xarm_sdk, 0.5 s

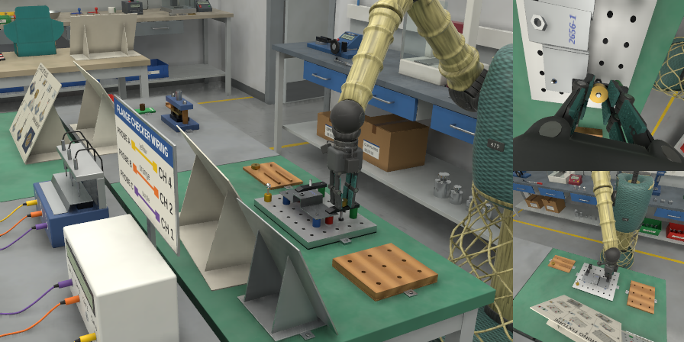R 775 -24 86, 0 1 -100, -98 18 1, 25. Camera 1745 1141 753, -48 -80 -37, -86 51 1
arm.set_servo_cartesian([774.7, -23.5, 85.9, 179.7, 0.6, -100.6])
arm.set_gripper_position(188)

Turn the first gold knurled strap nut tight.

arm.set_servo_cartesian([774.1, -22.9, 84.6, 179.4, 0.2, -100.6])
arm.set_gripper_position(285)
